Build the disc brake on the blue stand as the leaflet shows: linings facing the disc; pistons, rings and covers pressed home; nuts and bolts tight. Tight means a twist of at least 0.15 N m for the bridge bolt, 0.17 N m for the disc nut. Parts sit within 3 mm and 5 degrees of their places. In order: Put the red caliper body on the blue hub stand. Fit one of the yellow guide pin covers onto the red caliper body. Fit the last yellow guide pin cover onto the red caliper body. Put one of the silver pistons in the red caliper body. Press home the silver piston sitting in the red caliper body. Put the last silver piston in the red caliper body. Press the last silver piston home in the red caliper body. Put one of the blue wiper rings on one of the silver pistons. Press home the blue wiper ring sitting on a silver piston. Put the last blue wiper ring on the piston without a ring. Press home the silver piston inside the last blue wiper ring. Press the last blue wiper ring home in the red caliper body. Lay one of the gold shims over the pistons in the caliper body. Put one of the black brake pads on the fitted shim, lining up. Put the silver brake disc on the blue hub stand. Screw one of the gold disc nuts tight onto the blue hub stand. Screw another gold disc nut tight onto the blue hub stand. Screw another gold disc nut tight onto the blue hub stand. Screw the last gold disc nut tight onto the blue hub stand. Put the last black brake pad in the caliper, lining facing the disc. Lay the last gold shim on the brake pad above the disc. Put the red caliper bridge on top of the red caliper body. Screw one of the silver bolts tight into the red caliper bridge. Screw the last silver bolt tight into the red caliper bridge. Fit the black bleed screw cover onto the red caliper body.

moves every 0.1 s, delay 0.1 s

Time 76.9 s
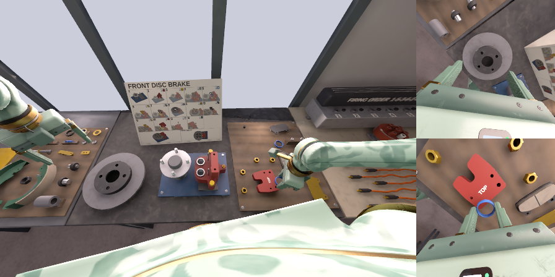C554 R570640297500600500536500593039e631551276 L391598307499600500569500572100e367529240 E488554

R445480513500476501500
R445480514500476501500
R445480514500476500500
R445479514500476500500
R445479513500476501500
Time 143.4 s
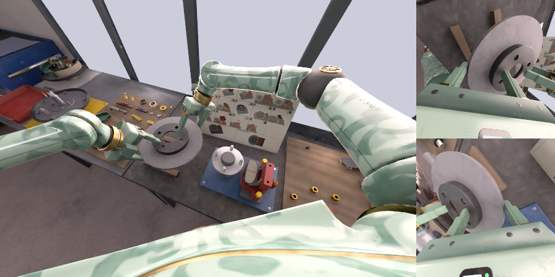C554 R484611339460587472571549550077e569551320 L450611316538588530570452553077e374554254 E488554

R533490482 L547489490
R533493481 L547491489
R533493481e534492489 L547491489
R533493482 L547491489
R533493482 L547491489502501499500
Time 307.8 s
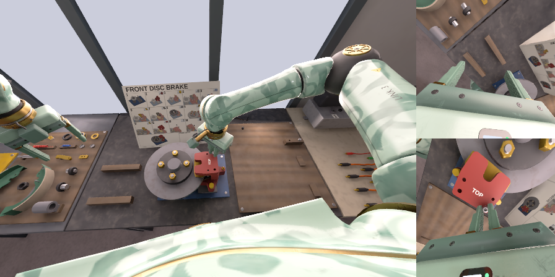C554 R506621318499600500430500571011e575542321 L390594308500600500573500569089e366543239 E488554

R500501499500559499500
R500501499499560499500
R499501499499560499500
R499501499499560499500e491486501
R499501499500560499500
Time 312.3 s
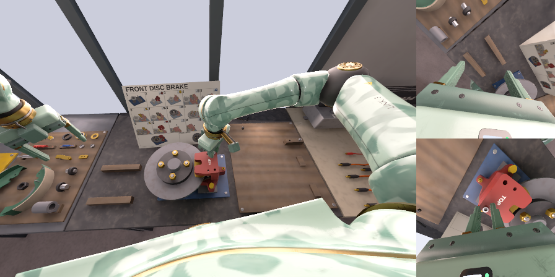C554 R506621318500600499437500422021e577550320 L391594307500600500573500569089e366543239 E488554

R500500500501466500500
R500500499500483500478
hold
R501499500500499500500
hold
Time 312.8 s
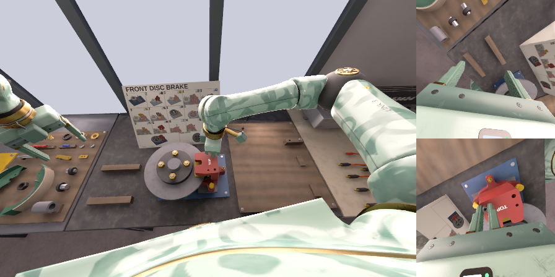C554 R506621318500600500486500401011e577552319 L391594307500600500573500569089e366543239 E488554

R501499500500504500500
R501500500500524500500
R501500500500546499500
R501500500500558499500
R500500500500560499500
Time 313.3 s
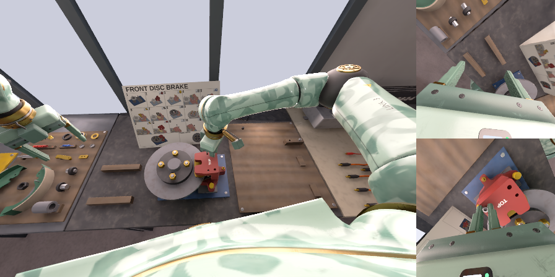C554 R506621318500600500454500411011e577551320 L391594307500600500573500569089e366543239 E488554

R500500499500560499500
R500500499500559499500
R500500499500559499500
R500500499500560499500
R500500499500560499500
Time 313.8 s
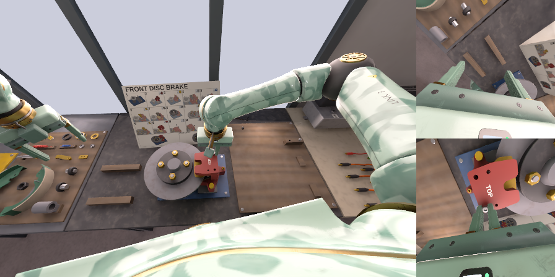C554 R506621318500600500401500511011e576545320 L391594307500600500573500569089e366543239 E488554

R499500499499559499500e493486502
R499500499499559499500
R499500499500560499500
R499500499500560499500
R499500499499560499500
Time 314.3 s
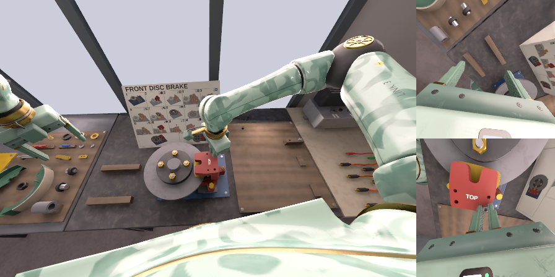C554 R506621318500600500464500593011e573538321 L391594307500600500573500569089e366542239 E488554

R499500499499560499500
R498500499500559499500
R498500499500559499500
R499500499500560500500
R499500500500560500500
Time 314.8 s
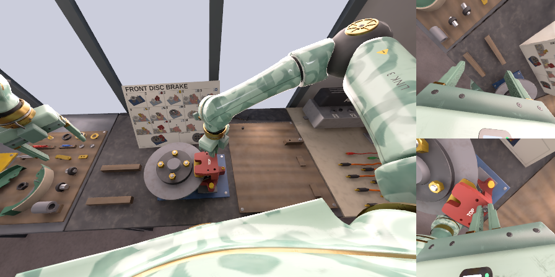C554 R506621318501600500566500575011e570532321 L390594307500600500573500569089e366542239 E488554

R499500500500560499500
R499500500500559499500
R499500500500559499500
R500500500500560499500
R500500500500556499500
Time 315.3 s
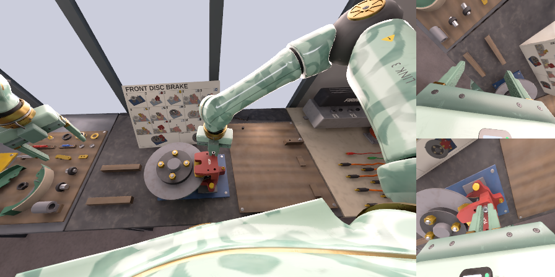C554 R506621318500600500597500476011e566526321 L391594307500600500573500569089e366542239 E488554

R500500500500535499500
R500500499500513499500
hold
hold
R500500499500500500510
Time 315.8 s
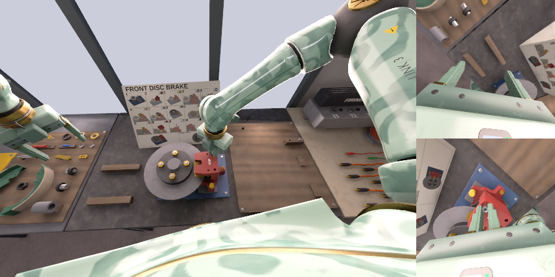C554 R506621318500600500579500438011e564522320 L391594307500600500573500569089e366542239 E488554

hold
R501500500
hold
R500500500500496500500
R500499500500476500500
R500499500500454500500
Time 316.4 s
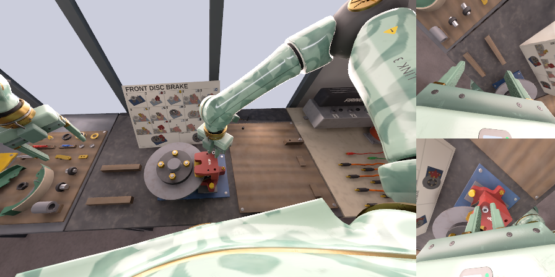C554 R506621318500600500580500440021e564522320 L391594307500600500573500569089e366542239 E488554

R500500500500443501500
R500500499500440501500
R501499500500440501500
R500499500500440501500
R500500500500441501500
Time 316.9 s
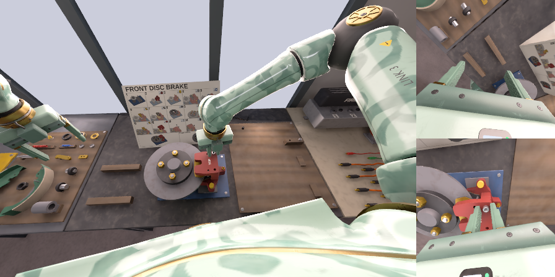C554 R506621318500600500595500532021e568529321 L391594307500600500573500569089e366542239 E488554

R500500500500441501500
R500500500500440501500
R500500500500440501500
R500500500500441501500
R500500499500441501500
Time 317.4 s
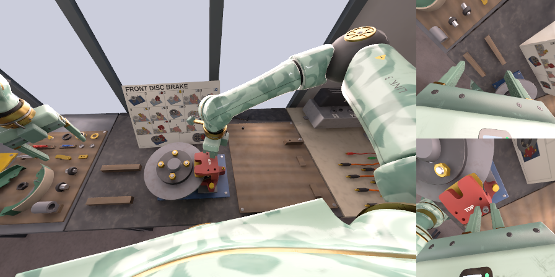C554 R506621318500600500515500599021e572535321 L391594307500600500573500569089e366542239 E488554

R501499499500440501500
R501499500500440501500
R500500500500440501500
R500500500500441501500
R500500500501441501500
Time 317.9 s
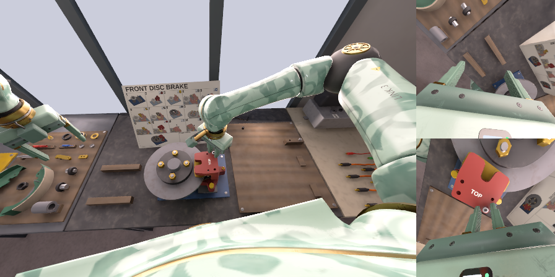C554 R506621318500600499426501568021e574542321 L391594307500600500573500569089e366542239 E488554

R500500500501440501500
R500499500500440501500
R500499500500441501500
R500500500500441501500e502506499
R501500499500441501500
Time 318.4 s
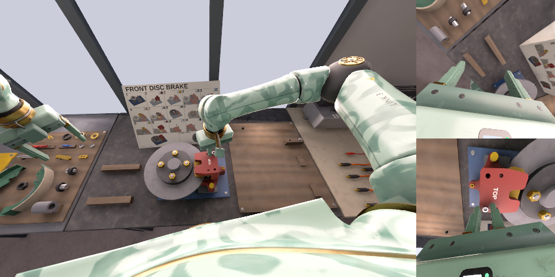C554 R506621318500600500406500466021e576547320 L391594307500600500573500569089e366542239 E488554

R500499499500443501500
R500500499500449501500
R500500500500466500500
R501500500500483500478
hold
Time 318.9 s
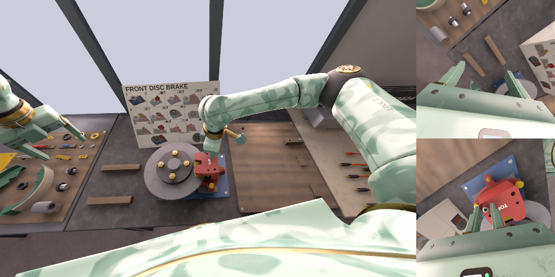C554 R506621318500600500477500403021e577551319 L391594307500600500573500569089e366542239 E488554

hold
R500499500501500500500
R500499500501504500500
R500500500500524500500
R500500500500546500500
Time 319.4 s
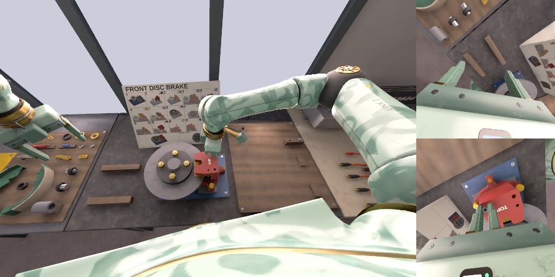C554 R506621318500600500484500401011e577551319 L391594307500600500573500569089e366542239 E488554

R500500500500557499500
R500500500500559499500
R500500500500560499500
R500500500500560499500
R500500500500559499500
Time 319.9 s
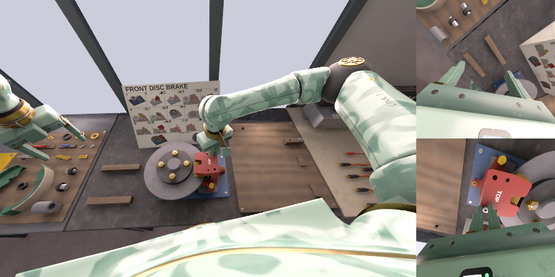C554 R506621318500600500414500448011e576547320 L391594307500600500573500569089e366542239 E488554

R500500499500559499500
R500500499500560499500
R500500499500560498500
R500500499499560498500
R500500499499559499500
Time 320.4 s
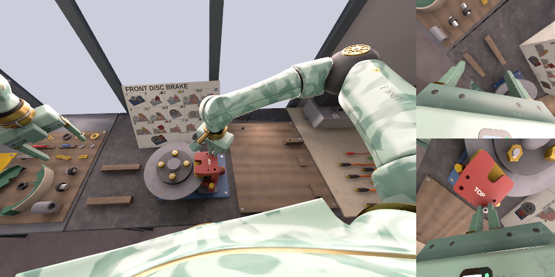C554 R506621318500600500421500561011e574541321 L391594307500600500573500569089e366542239 E488554

R500500499500559499500
R500500499500560499500
R499500499500560499500
R499500499500559499500
R500500499500559499500
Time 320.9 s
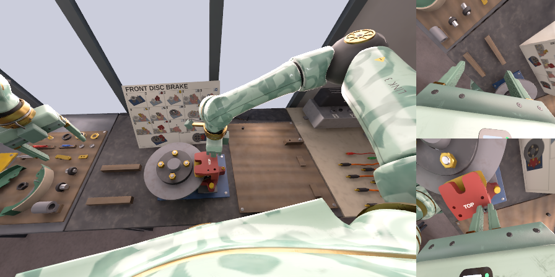C554 R506621318500600500518500598011e572535321 L391594307500600500573500569089e366542239 E488554

R500500499500560499500
R500500499500560499500
R500500499500560499500
R500500499500559499500
R500500499500559499500
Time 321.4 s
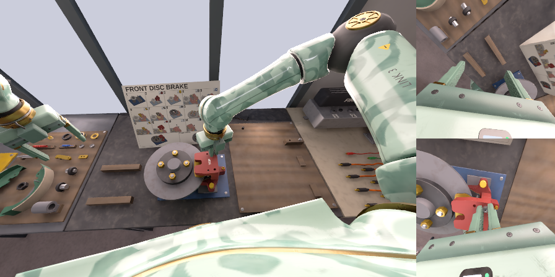C554 R506621318500600500595500530011e568529321 L391594307500600500573500569089e366542239 E488554

R500500499500560499500
R500500499500556499500
R500500499500535499500
R500500499500513500500
hold
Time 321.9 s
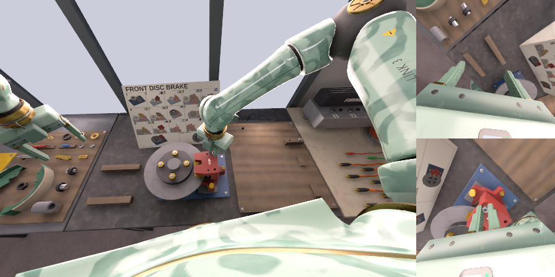C554 R506621318500600500580500440011e564523320 L391594307500600500573500569089e366542239 E488554

R500500499500500500500
hold
R500500499500500500510
hold
R500500499
hold
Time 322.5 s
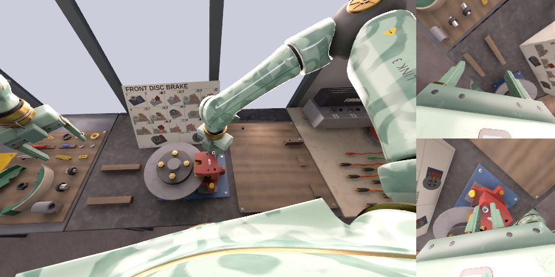C554 R506621318500600500578500438021e564523320 L391594307500600500573500569089e366542239 E488554

R500500500500496500500
R500500500500476500500
R500499500500454501500
R500499500500442501500
R501500500500440501500
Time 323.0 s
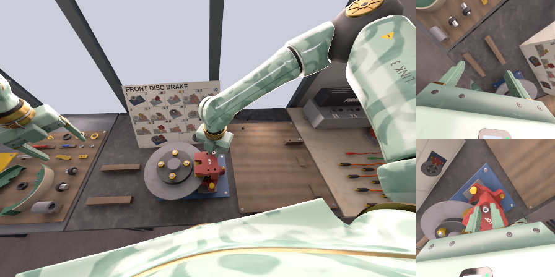C554 R506621318500600500595500468021e566525321 L391594307500600500573500569089e366542239 E488554

R501500500500440501500
R500499500500440501500
R500499500500441501500
R500500499500441501500
R500500500500440501500
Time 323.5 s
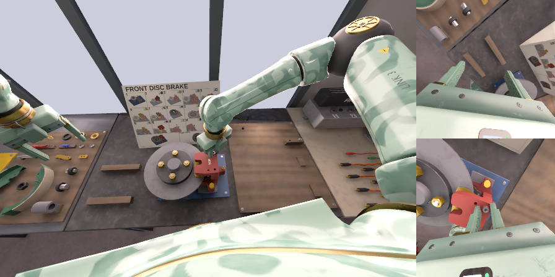C554 R506621318500600500579500561021e570532321 L391594307500600500573500569089e366542239 E488554

R500500500500440501500
R500500500500441501500
R500500500501441501500
R501500500501440501500
R501499499500440501500
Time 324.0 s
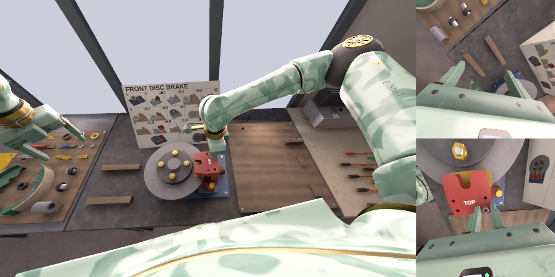C554 R506621318500600500472500596021e573539321 L391594307500600500573500569089e366542239 E488554

R500499499500440501500
R500500500501441501500
R500500500501441501500
R500500500500440500500
R500500500500440500500
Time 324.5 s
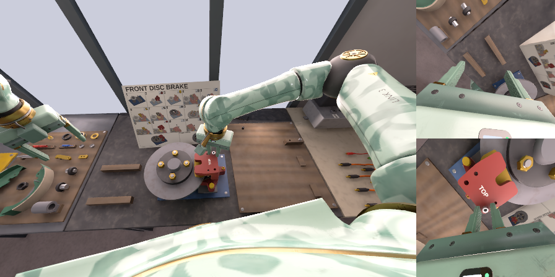C554 R506621318500600500405500530021e576544321 L391594307500600500573500569089e366542239 E488554

R500499500500441501500
R500499500500441501500e503506499
R500500499500441501500
R500500499500443501500
R501500500500449501500
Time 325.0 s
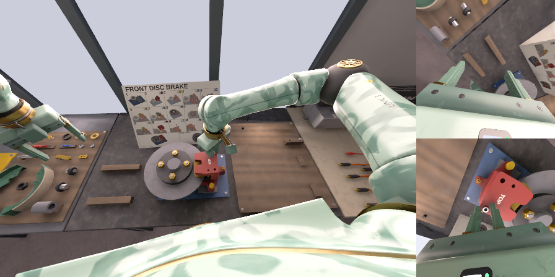C554 R506621318501600500429500430021e576549320 L391594307500600500573500569089e366542239 E488554

R500499500500466501500
R500500500500483500478
R500500500500494500500
hold
hold
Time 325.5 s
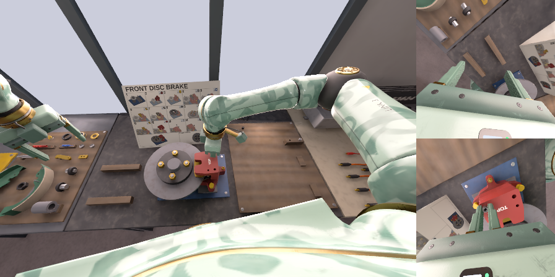C554 R506621318500600500486500401012e577552319 L391594307500600500573500569089e366542239 E488554

R500499500500504500500
R500500500500524500500
R500500500500547500500
R500500500500558499500
R500500500500559499500
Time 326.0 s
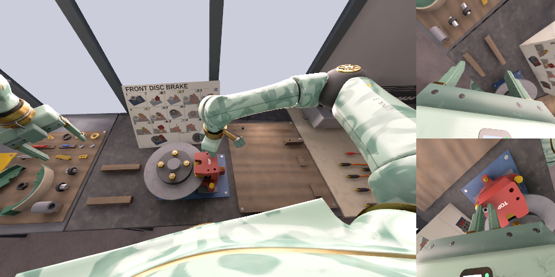C554 R506621318500600500463500407011e577550320 L391594307500600500573500569089e366542239 E488554

R500500499500559499500
R500500499500559499500
R500500499500560499500
R500500499500560499500
R500500499500559498500
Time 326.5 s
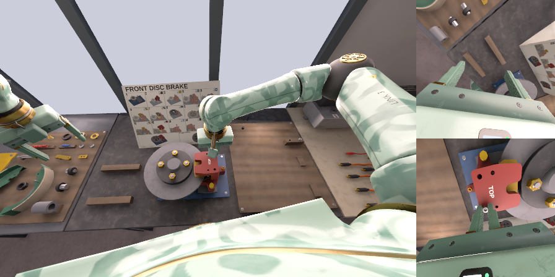C554 R506621318500600500401500489011e576545320 L391594307500600500573500569089e366542239 E488554

R500500499499559498500
R500500499499560499500
R499500499500560499500
R499500499500560499500
R499500499500559499500
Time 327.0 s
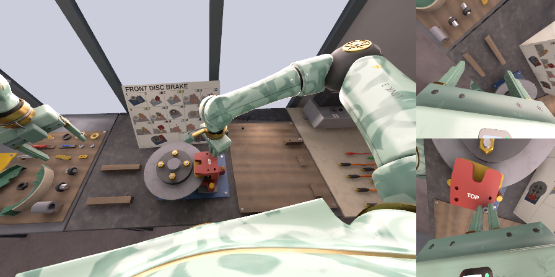C554 R506621318500600500454500589011e573539321 L391594307500600500573500569089e366542239 E488554

R499500499500559499500
R499500499500560499500
R499500499500560500500
R499500499500560500500
R499500499500559500500
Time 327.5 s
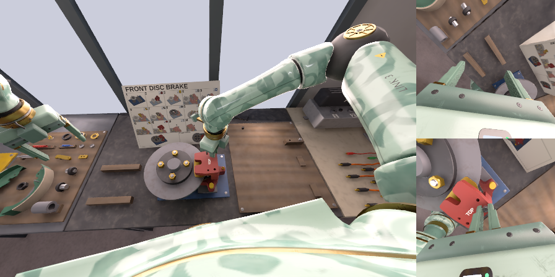C554 R506621318501600500558499582011e570533321 L391594307500600500573500569089e366542239 E488554

R499500499500559499500
R499500499500560499500
R500500499500560499500
R500500499500560499500
R500500499500556499500
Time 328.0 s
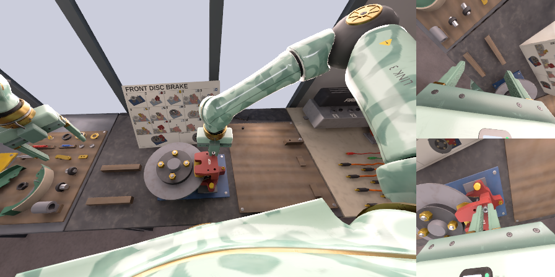C554 R506621318500600500599500487011e567527321 L391594307500600500573500569089e366542239 E488554

R500500499500535499500
R500500499500513500500
hold
hold
R500500499499500500510
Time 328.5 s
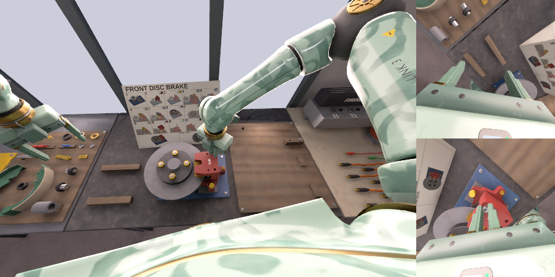C554 R506621318500600501578500438011e565523320 L391594307500600500573500569089e366542239 E488554

hold
hold
hold
R500500500500496500500
R500500500500478500500
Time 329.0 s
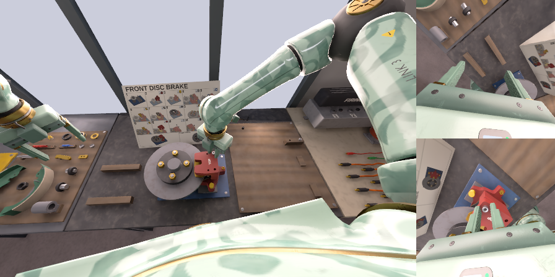C554 R506621318500600500578500438021e565523320 L391594307500600500573500569089e366542239 E488554

R500500500500458501500
R500500500500448501500
R500500499500447501500
R500500500500447501500
R500500500500446501500
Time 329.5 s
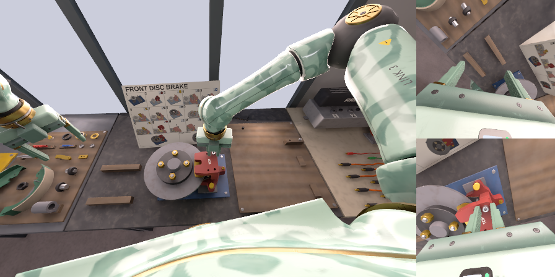C554 R506621318500600500600500503021e568528321 L391594307500600500573500569089e366542239 E488554

R500500501500446501500
R501500500500446501500
R500500500500446501500
R500500500500447501500
R500500500500447501500
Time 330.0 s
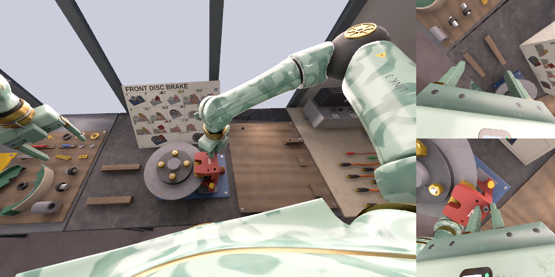C554 R506621318500600500553500585021e571534321 L391594307500600500573500569089e366542239 E488554

R500500500500446501500
R500500500500446501500
R500500500500447501500e503507499
R500500500500449501500
R500500500500454501500
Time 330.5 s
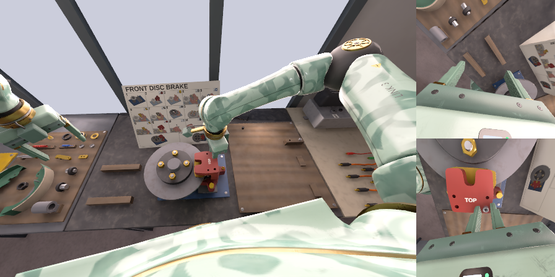C554 R506621318500600499459501591021e573540321 L391594307500600500573500569089e366543239 E488554

R500500499501469501500
R500500499501485500500
R500500500500495500500
hold
hold
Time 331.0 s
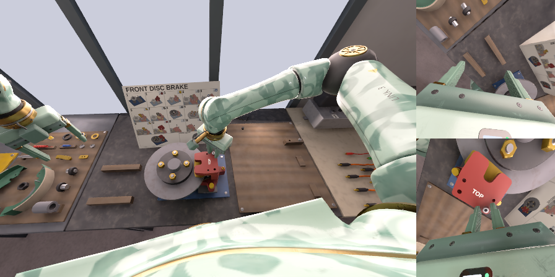C554 R506622318500600500422500562021e574542321 L391595308500600500573500569089e366543239 E488554

R500500499500500500479
hold
hold
hold
R500500500500504500500
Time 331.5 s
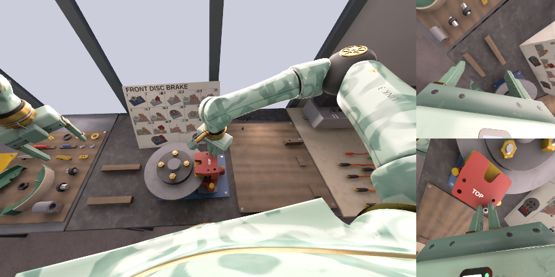C554 R506622318500600500421500562011e574542321 L391595308500600500573500569089e366543239 E488554

R500500499500522500500
R500500499500542499500
R500500499500551499500
R500500499500553499500
R500500499500554499500
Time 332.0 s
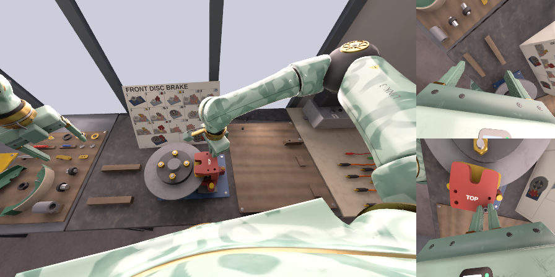C554 R506622318500600500452500588011e573540321 L390595308500600500573500569089e366543239 E488554

R500500499499554499500
R500500499499554499500
R500500499499554499500
R500500499500553499500
R500500498500553499500
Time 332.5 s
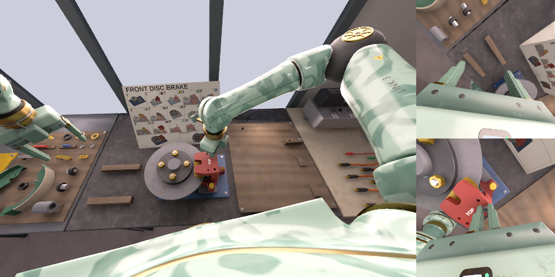C554 R506622318500600500546500589011e571534321 L390595308500600500573500569089e366543239 E488554

R500500498499554499500
R500500498499554499500
R500500498499554499500
R500501498500554499500
R500501498500554499500
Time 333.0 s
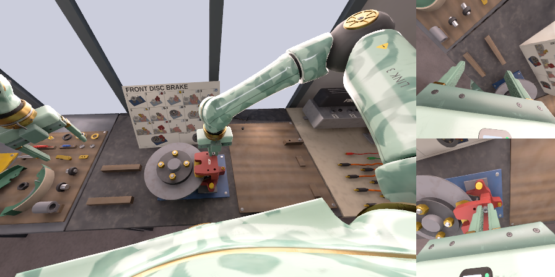C554 R506622318500600500600500501011e568529321 L390595308500600500573500569089e366543239 E488554

R500501498499550499500
R500501498499532499500
R500501498499512500500
hold
hold
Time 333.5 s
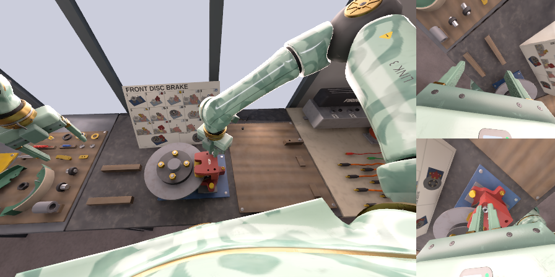C554 R506622318500600501579500438011e565524321 L391595308500600500573500569089e366543239 E488554

R500501498499499500510
hold
hold
hold
R499501500500487500500
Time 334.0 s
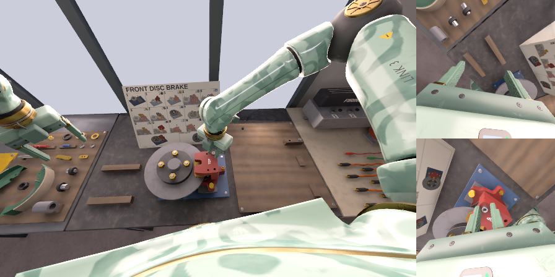C554 R506622318500600500578500438021e565524321 L390595308500600500573500569089e366543239 E488554

R499501500500463501500
R499501500500446501500
R500501499500440501500
R500500499499440501500
R500500500499440501500
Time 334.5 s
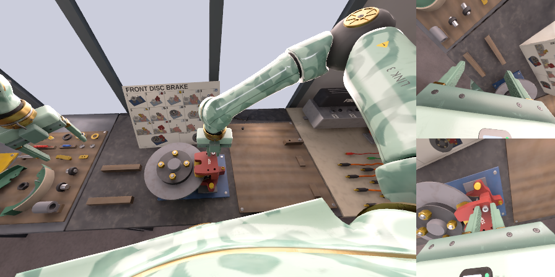C554 R506622318500600500599500511022e567528321 L390595308500600500573500569089e366543239 E488554

R500501501500440501500
R500500501500440501500
R500501500500440501500
R500501500500440501500
R500500500500440501500
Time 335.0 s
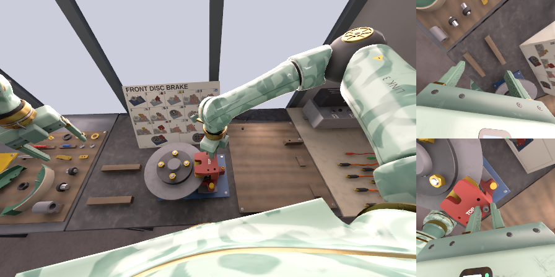C554 R506622318501600500536500593021e571535321 L391595308500600500573500569089e366543239 E488554

R500500500500441501500
R500500500500441501500
R500500500500440501500
R500500500500440501500
R500500500500440501500
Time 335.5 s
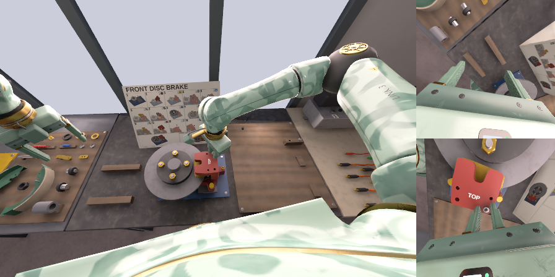C554 R506622318501600500443501582021e574541321 L391595308500600500573500569089e366543239 E488554

R500500500500440501500
R500500500500441501500
R500500500500441501500
R500500500500440501500
R500500500500440501500
